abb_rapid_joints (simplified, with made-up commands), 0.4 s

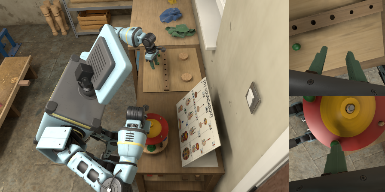R joints 133 36 -77 123 107 -96 6, 389 -102 203, 0 10 -99, 100 -9 -1, 0. L joints 119 98 -80 119 93 -85 2, 392 488 112, 15 -7 -99, -34 -94 1, 40. Torso joints 313. Base. Camera 550 -625 1190, -14 61 -78, 99 14 -6
T_ROB_R: MoveAbsJ [132.8,35.7,-76.6,123.1,107.4,-95.6,5.5], v10, fine, tool0;
T_ROB_R: g_MoveTo 0.0;
T_ROB_L: MoveAbsJ [119.0,97.8,-80.5,119.0,93.4,-84.7,1.5], v10, fine, tool0;
T_ROB_L: g_MoveTo 39.7;
Set_torso [312.9];
Set_base [0.0,0.0,0.0];

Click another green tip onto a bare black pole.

T_ROB_R: MoveAbsJ [132.5,35.7,-76.8,123.1,107.1,-95.4,5.5], v10, fine, tool0;
T_ROB_L: MoveAbsJ [119.0,99.3,-86.7,104.0,92.7,-79.6,-10.6], v300, fine, tool0;
Set_torso [315.2];
Set_base [-0.1,0.2,0.0];
